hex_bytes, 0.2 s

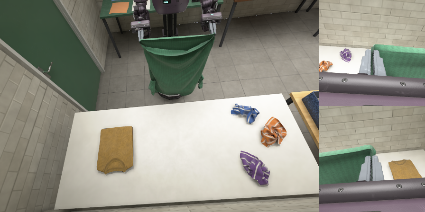R -158 597 735, 3 21 -98, -100 0 -3, 2. L 256 597 751, 4 21 -98, -100 0 -4, 4. Base. Camera 2014, -8 89 45, 100 9 0

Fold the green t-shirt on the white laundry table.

62780B898801726805FFF62580288B7FC7237FBFAB800800800
